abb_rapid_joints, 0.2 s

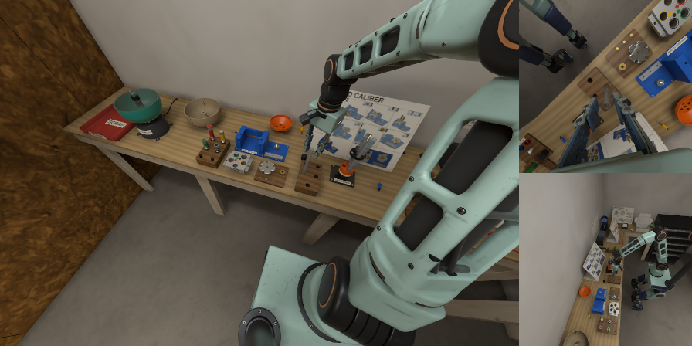R joints 7 21 26 107 -11 55 51, 467 109 197, -1 0 -100, 47 88 0, 34. Torso joints 353. Base. Camera -12 158 678, 54 18 -82, 32 -95 0
MoveAbsJ [7.3,20.8,25.7,107.2,-10.7,54.8,51.0], vmax, fine, tool0;
g_MoveTo 33.6;
Set_torso [353.2];
Set_base [0.0,0.0,0.0];

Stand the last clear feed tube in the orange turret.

MoveAbsJ [7.0,21.6,25.3,108.0,-11.1,53.1,51.3], vmax, fine, tool0;
